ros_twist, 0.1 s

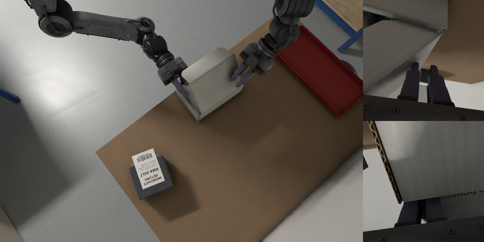R 509 -106 105, 99 -11 -1, 11 99 2, 14. L 589 39 133, 0 -67 -74, 100 0 0, 18. Base. Camera 720 -323 939, -18 16 -97, 65 76 0

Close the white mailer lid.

right_twist: {linear: {x: 0.000, y: 0.000, z: 0.000}, angular: {x: 0.00, y: 0.00, z: 0.00}}
right_gripper: {position: 0.018}
left_twist: {linear: {x: 0.000, y: 0.000, z: 0.000}, angular: {x: 0.00, y: 0.00, z: 0.00}}
left_gripper: {position: 0.018}
cmd_vel: {linear: {x: 0.000, y: 0.000}, angular: {z: 0.00}}
